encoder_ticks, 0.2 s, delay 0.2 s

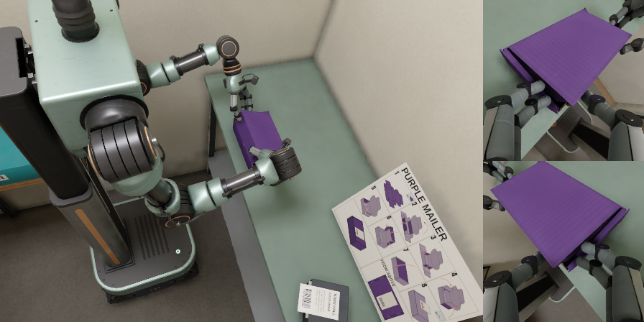R joints 8 0 100 33 -102 59, 466 -108 105, 5 54 -84, 65 -65 -39, 46, tips 0 -34 145, 12 33 147, -12 26 146. L joints 6 -3 100 34 -98 56, 470 84 104, 10 -59 -80, -68 -63 38, 46, tips 0 33 145, 12 -35 147, -12 -26 146. Torso joints 817. Base. Camera 101 -622 1136, 25 44 -86, 94 -34 10
2136,2042,3187,2427,888,2720,46,0,-34,145,12,33,147,-12,26,146,2119,2016,3186,2435,936,2689,46,0,33,145,12,-35,147,-12,-26,146,817,0,0,2048

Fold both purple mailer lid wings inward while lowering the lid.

2118,2013,3200,2360,898,2664,31,0,-32,145,12,27,146,-12,26,146,2083,2002,3209,2406,980,2635,31,0,31,145,12,-26,146,-12,-24,146,817,0,0,2048
